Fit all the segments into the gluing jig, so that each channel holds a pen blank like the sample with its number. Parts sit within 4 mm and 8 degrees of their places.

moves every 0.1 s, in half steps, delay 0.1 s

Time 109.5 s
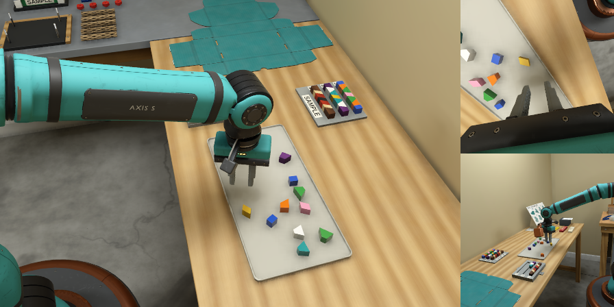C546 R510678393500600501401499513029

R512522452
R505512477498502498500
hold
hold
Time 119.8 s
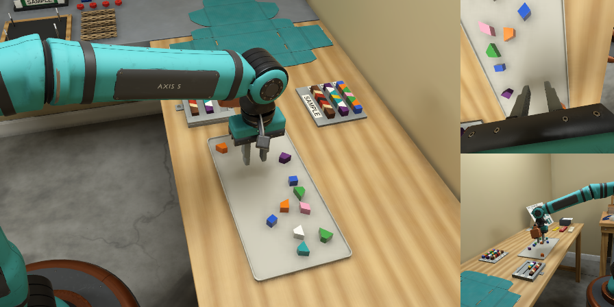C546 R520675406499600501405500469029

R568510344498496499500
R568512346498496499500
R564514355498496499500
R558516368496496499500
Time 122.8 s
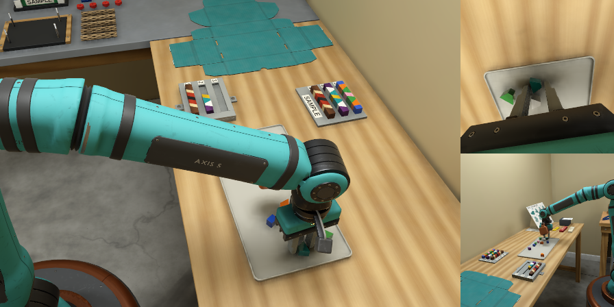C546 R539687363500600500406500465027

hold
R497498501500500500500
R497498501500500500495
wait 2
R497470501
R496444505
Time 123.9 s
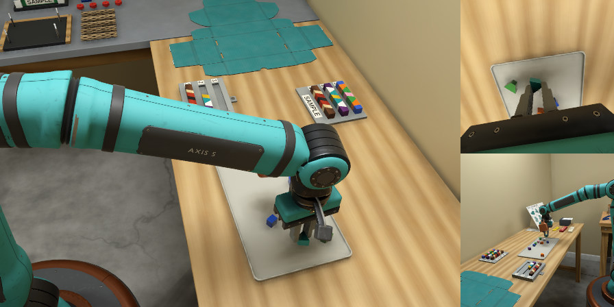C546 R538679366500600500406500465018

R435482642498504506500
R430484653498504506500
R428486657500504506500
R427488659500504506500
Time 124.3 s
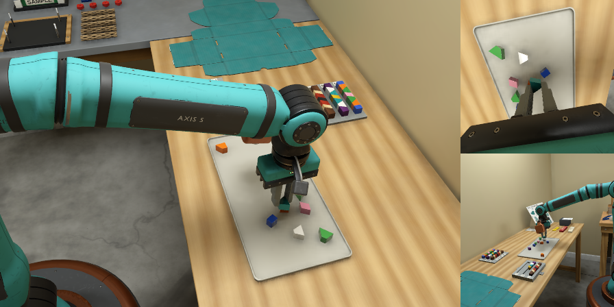C546 R527675390497600498405496468018

R426490659500504506500
R426492659500504506500
R426494659500504506500
R426496659499506508500
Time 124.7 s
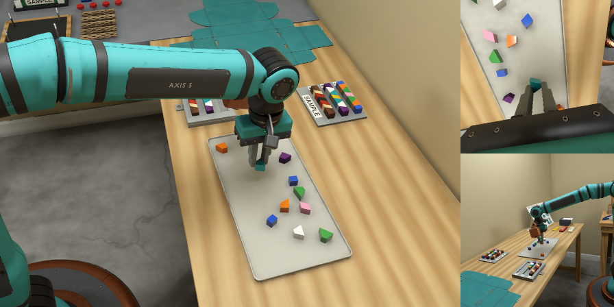C546 R516674416494600497405493470018

R425498659
R427500660500504508500
R426502660500504506500
R427504660500504508500
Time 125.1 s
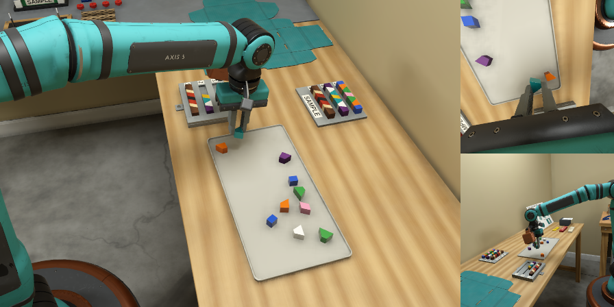C546 R504674442490599496404489472018

R428508660500506506500
R430508657500506506500
R431512649500504506500
R438512635500504506500
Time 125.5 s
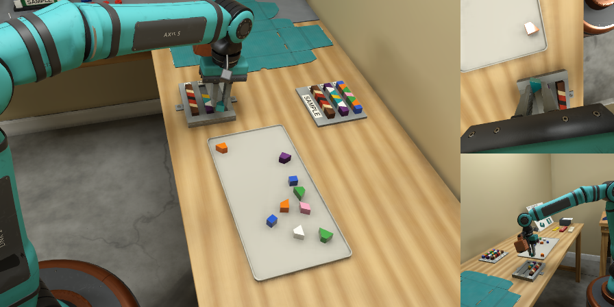C546 R494675465487599496404486475018

R451518605
R465520576501502504500
R479516542
R491508519
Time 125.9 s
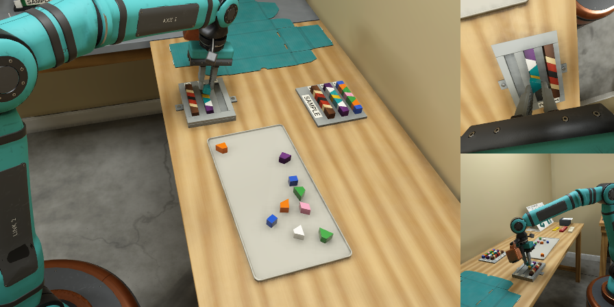C546 R485678484484599495404483477018

hold
hold
hold
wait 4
R501498494
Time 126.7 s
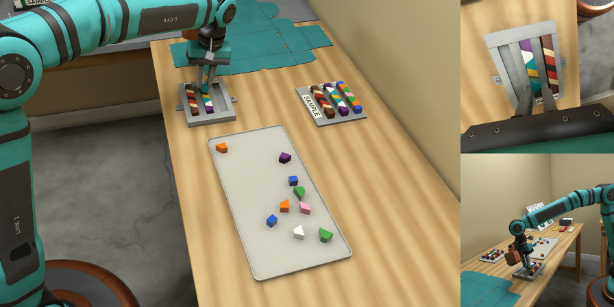C546 R484679487483598496404483477018

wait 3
R500496498
hold
hold
R500500498
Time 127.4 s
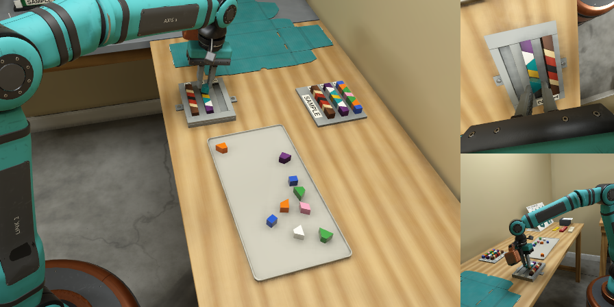C546 R484679486483598496404483477018

R500504500500502500500
R498508500
R498510500
R499512498
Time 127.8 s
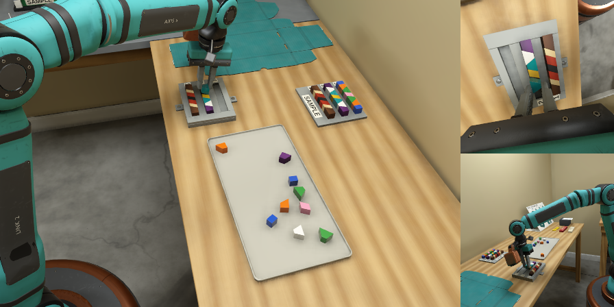C546 R484680486483598496404483478018

R500512498
R500510498
R502508499
R502504499501500496500
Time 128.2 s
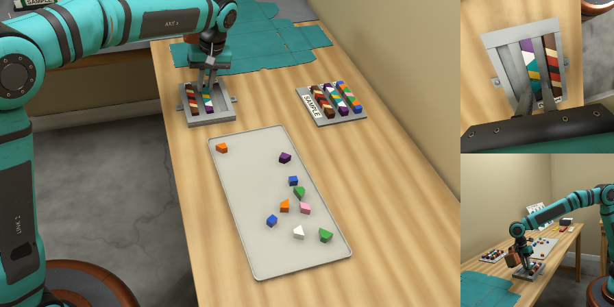C546 R484682486483598496404483478018

R503504497502500490500
R499504496506500483500
R497504495508500475500
R497506495508500475500
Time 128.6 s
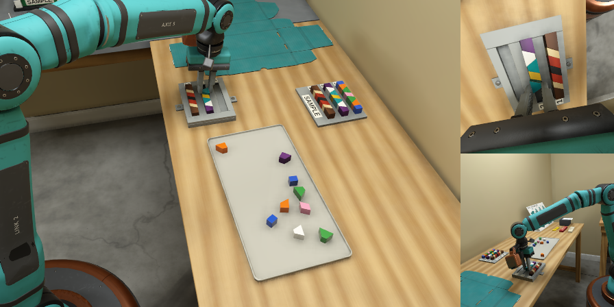C546 R484684486491600498403490477018

R497504495505500481500
R499504496503500488500
R499500498501500494500
hold
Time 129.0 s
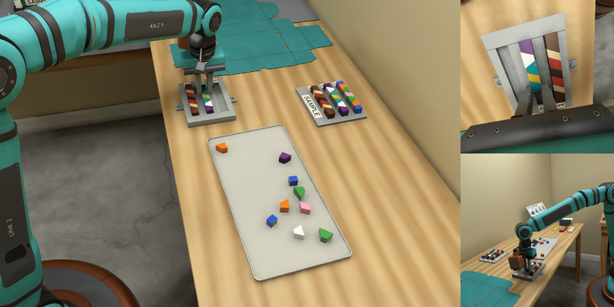C546 R484685486500600500403500477018

hold
hold
hold
R500498498500500500510
R500498498500500500508
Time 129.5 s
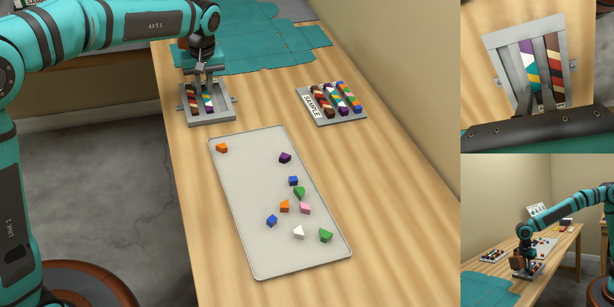C546 R484685486500600500403500477020

hold
hold
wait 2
R499476498
R501456494500504500503
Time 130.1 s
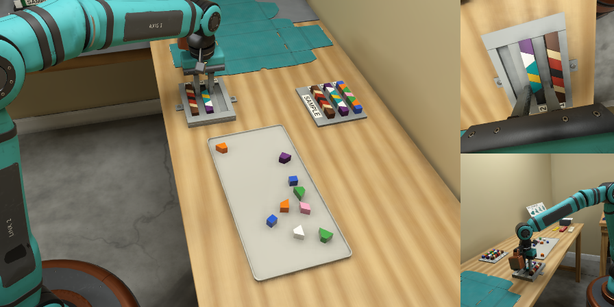C546 R484685486500600500403500477026

R510446476500518500500
R521454452500536500500
R538470414500564500500
R552478384500588500500
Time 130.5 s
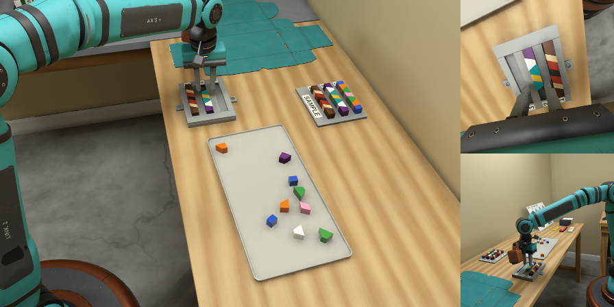C546 R487677480500600500400500494029

R563484362500606500500
R568486353500614500500
R568490349500618498500
R570492348499618498500
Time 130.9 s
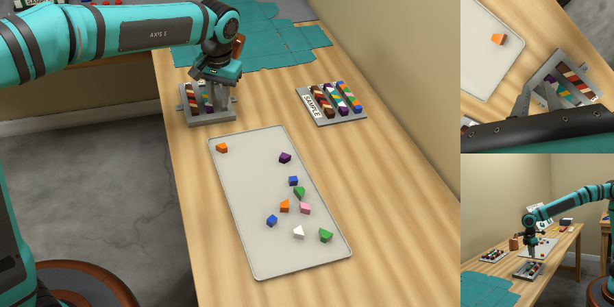C546 R496675461499600500411499545029

R568494347499620498500
R569496348499618499500
R569498348498618499500
R570500349498618499500
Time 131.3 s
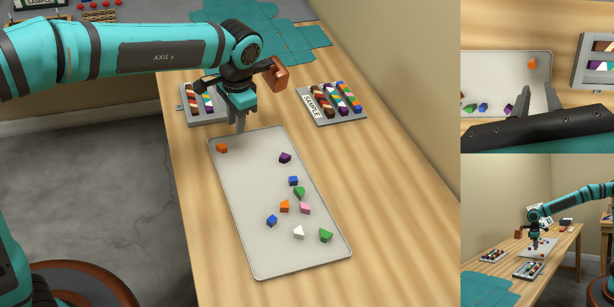C546 R508675436500600501459499591029

R571502347498618499500
R571502348498618500500
R570504348498618500500
R570508348498618500500
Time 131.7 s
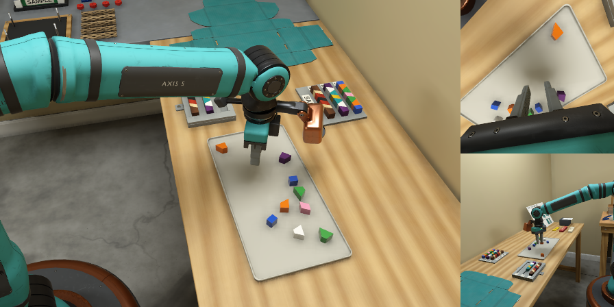C546 R521675409500600501533499595029

R568510349497618499500
R568512350497618499500
R564514359497612500500
R560516371497602500500
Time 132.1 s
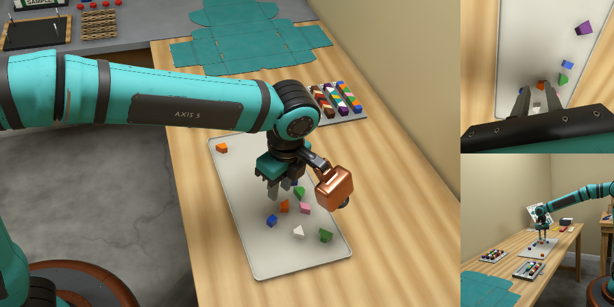C546 R532677384500600501584499554029

R546520399497578501500
R533520427497556501500
R519516460498532499500
R508508481
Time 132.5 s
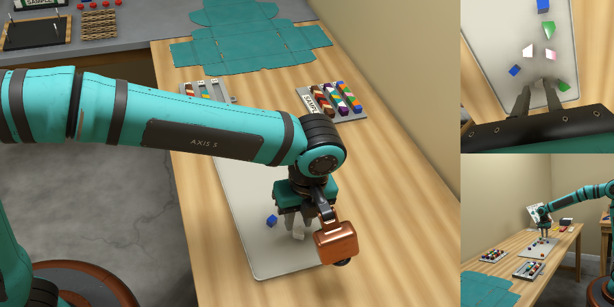C546 R538681370499600501598500519029

hold
hold
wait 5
R495496503
hold
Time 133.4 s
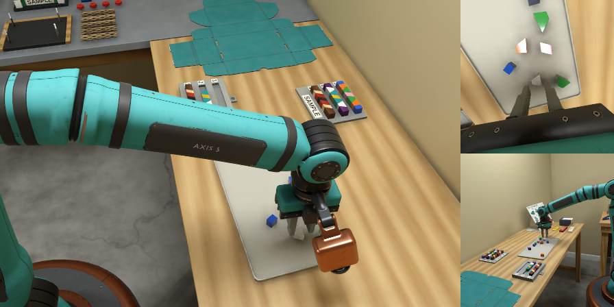C546 R539682370500600500599500517029

hold
hold
hold
R498508502
R496518501
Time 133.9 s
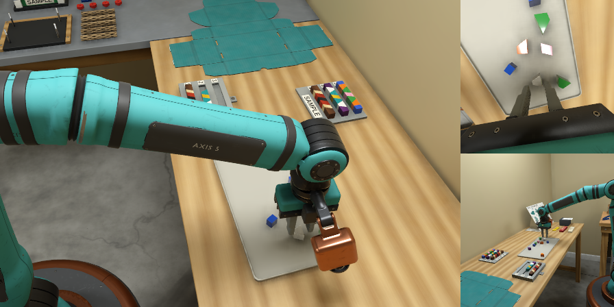C546 R539681370500600500599500517029

R496528501
R496526499
R498520500
R498512500
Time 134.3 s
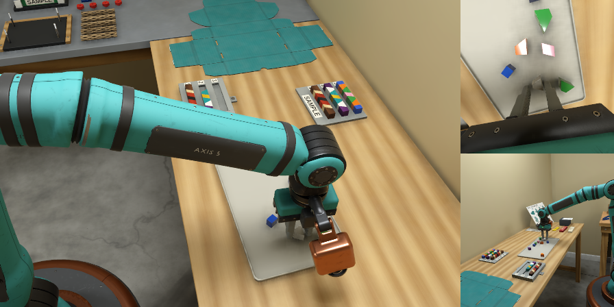C546 R538686370500600500599500517029

hold
hold
hold
R498496502500500500485
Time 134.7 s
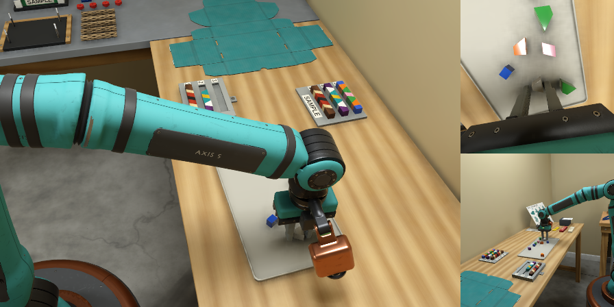C546 R538687370500600500599500517029

hold
hold
R498498500
R498498500500500500495
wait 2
R498468500
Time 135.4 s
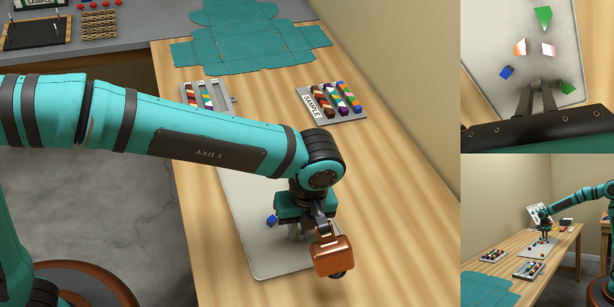C546 R538687370500600500599500517018

R495442503500496500500
R486434522500482500500
R473448548498464502500
R457466585498436502500
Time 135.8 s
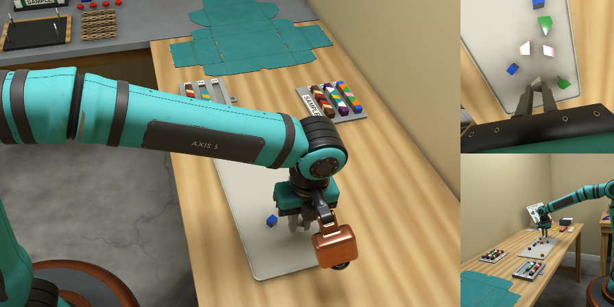C546 R537679373500600500597500525018

R442476617497412503500
R430480639498394506500
R427484649497384505500
R424486653496382505500
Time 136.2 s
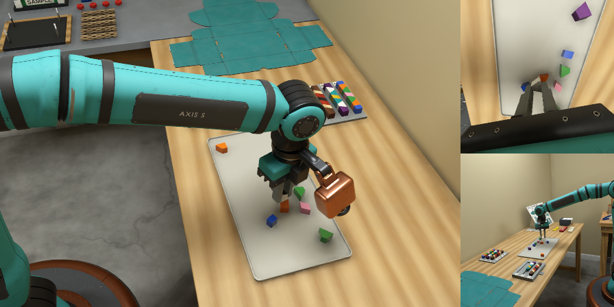C546 R527675393498600497571504571018

R424488654496380504500
R424490653495382503500
R424492653495382503500
R427496653496382501500
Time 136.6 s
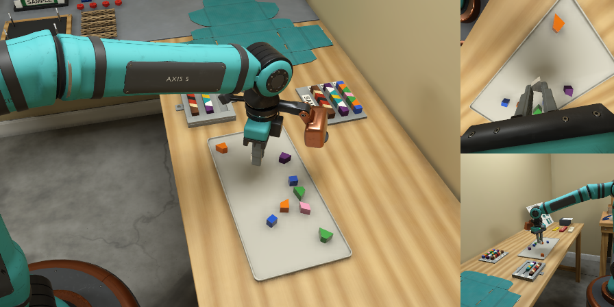C546 R517674415499600492519508598018

R426498655496382500500
R427500654496380500500
R427500655496380499500
R428502656497380497500
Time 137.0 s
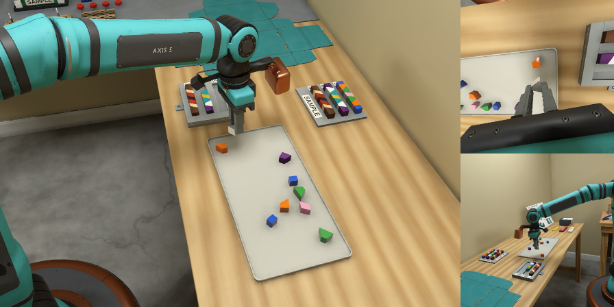C546 R504674443506599490446512584018

R430504657498382496500
R429506658498382496500
R429508657499382496500
R434512650500388496500
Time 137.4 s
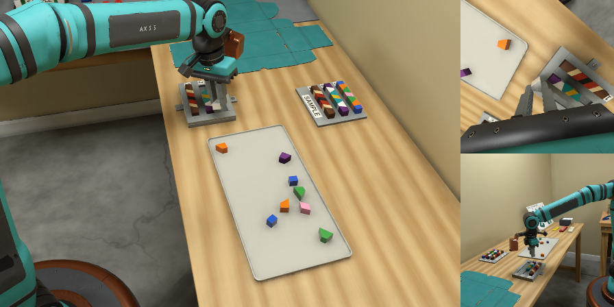C546 R493675469514599494406515532018

R438514635501398496500
R451518606502420498500
R464520577502444498500
R480516542504468500500
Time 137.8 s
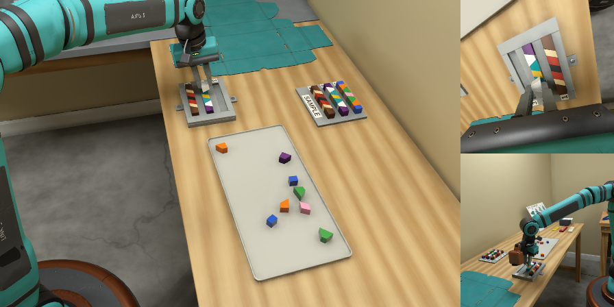C546 R484678488517599502403517483018

hold
R499502504502496500500
hold
hold
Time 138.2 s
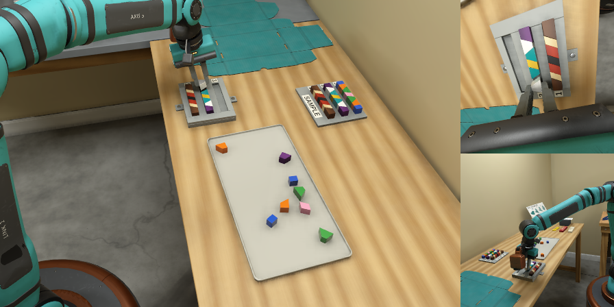C546 R483679491517599504404517477018

hold
R499496498
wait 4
R501498494
hold
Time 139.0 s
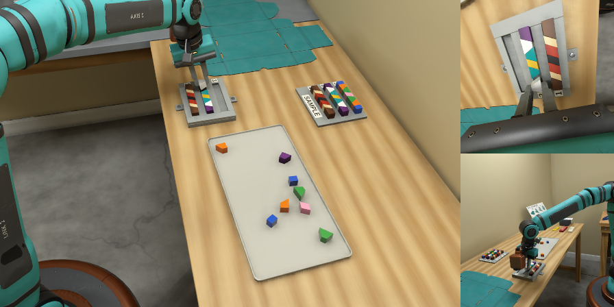C546 R483679491517598504404517477018

hold
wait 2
R500500498
R500504498
R500508498
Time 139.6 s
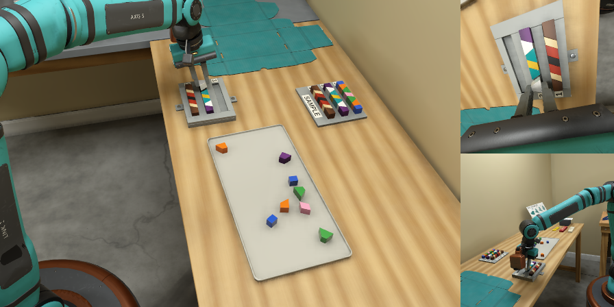C546 R483680490517598504404517477018

R500510498
R501510496
R501512496
R499510498
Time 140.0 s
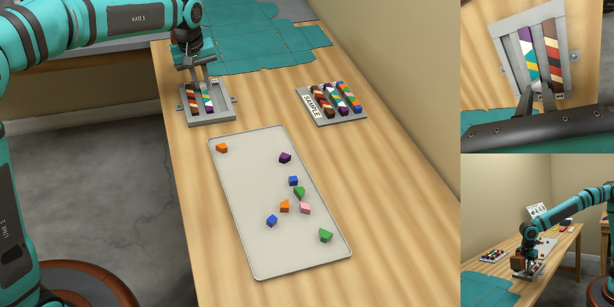C546 R483682490517599504404517477018

R497508497
R497504497500500502500
R499504496498500508500
R501504496496500516500
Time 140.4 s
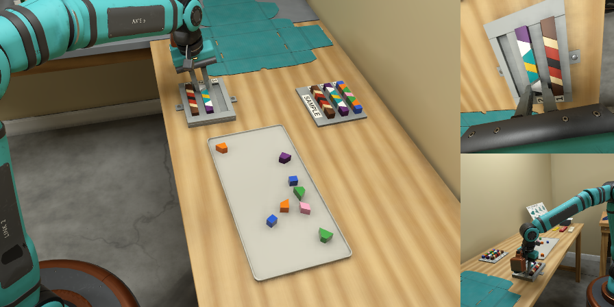C546 R483683490516599504404517477018

R503506497494500523500
R503504497494500525500
R503504497495500521500
R501504496497500514500
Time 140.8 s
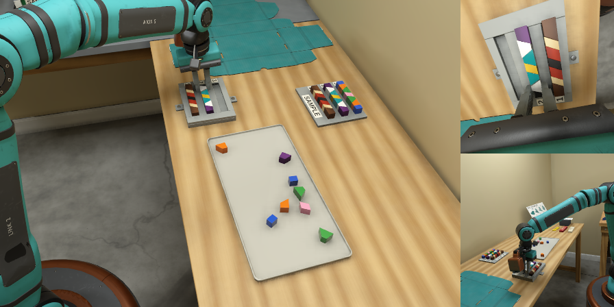C546 R483685490505600501403505477018

hold
hold
hold
R500500498500500500510
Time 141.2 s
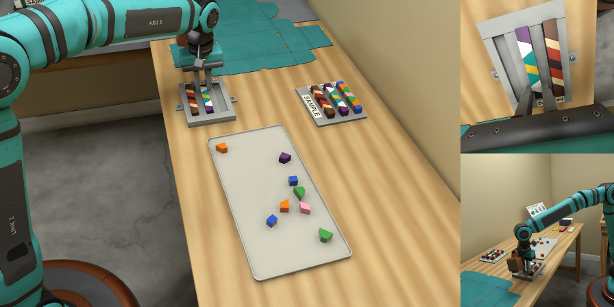C546 R483685490500600500403500477018

R500500498500500500508
hold
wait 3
R499474498
R501452494500498500503
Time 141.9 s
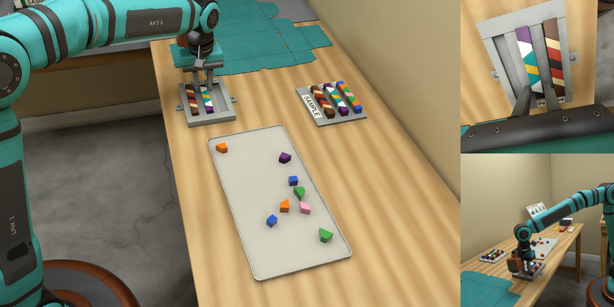C546 R483685490500600500403500477026

R513442480500494500500
R530450460500486500500
R554464431502474500500
R573474406502466501500
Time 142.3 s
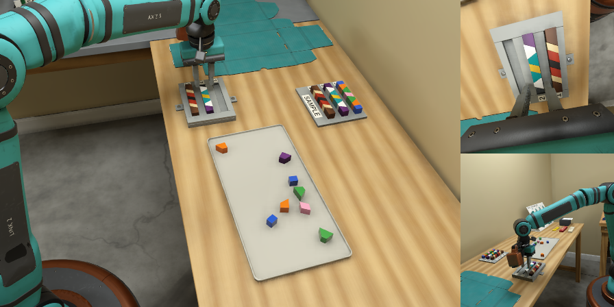C546 R486678487500600500404500473029

R585482388500458500500
R593488381500456500500
R595492378498454499500
R596496376500454500500
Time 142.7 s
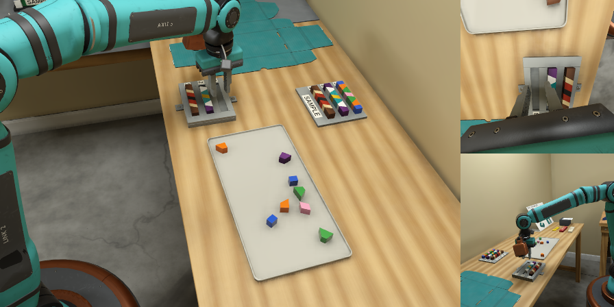C546 R498675472500600500411500454029

R596500376498454499500
R596504377498454499500
R596508377498454499500
R595510378499456499500
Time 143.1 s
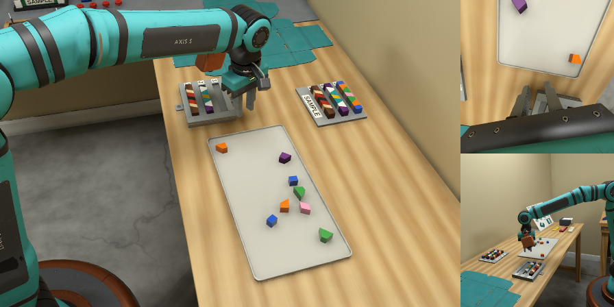C546 R514675452500600500426500433029

R590514383500458500500
R582518395499462498500
R565524417499468498500
R545526441499478498500
